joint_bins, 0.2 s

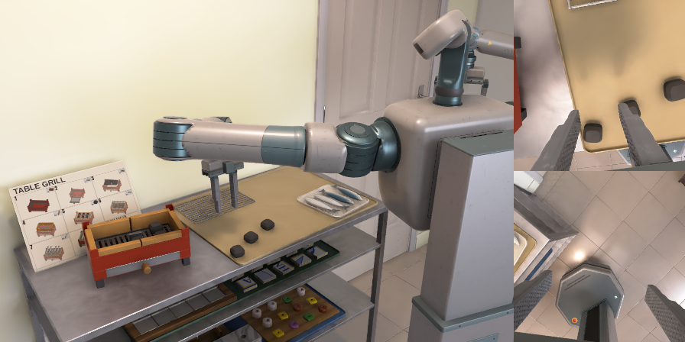R joints 120 67 -90 132 -63 102 -72, 394 -330 369, 0 0 -100, -64 -77 0, 128. L joints 105 72 -118 112 -86 80 56, 478 453 131, -10 -2 -99, 31 -95 -1, 52. Torso joints 789. Base. Camera -904 812 873, 87 -29 -40, -32 -95 -1

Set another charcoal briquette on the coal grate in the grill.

127 128 128 129 127 127 128 255 121 109 125 141 113 112 170 105 130 128 128 128
